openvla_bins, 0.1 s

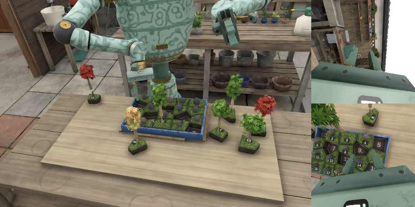R -52 -29 1092, 15 98 14, -98 16 -7, 46. L 226 -195 729, -9 62 -78, -39 -74 -54, 32. Base. Camera 794, -9 -78 -62

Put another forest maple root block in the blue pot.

128 128 128 128 128 128 106 134 132 138 138 127 108 74 128 128 128
